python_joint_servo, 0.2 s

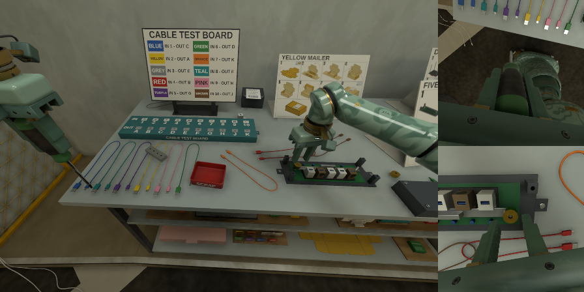R joints 89 40 -79 83 -136 114 172, 566 -252 69, 0 -1 -100, -22 98 -1, 31. L joints 147 68 -111 119 161 -127 95, 382 322 271, 0 0 -100, -2 -100 0, 29. Torso joints 284. Base. Camera 171 4 475, 74 3 -68, 5 -100 0
right.servo_j([1.545, 0.705, -1.379, 1.456, -2.382, 1.983, 3.002])
right.gripper.move(0.031)
left.servo_j([2.561, 1.189, -1.942, 2.085, 2.809, -2.220, 1.656])
left.gripper.move(0.029)
torso.move(0.284)
base.move(0.000, 0.000, 0.000)

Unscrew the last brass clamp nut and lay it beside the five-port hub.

right.servo_j([1.426, 0.680, -1.189, 1.457, -2.575, 2.132, 3.019])
left.servo_j([2.567, 1.190, -1.942, 2.085, 2.815, -2.225, 1.659])
left.gripper.move(0.019)
torso.move(0.283)
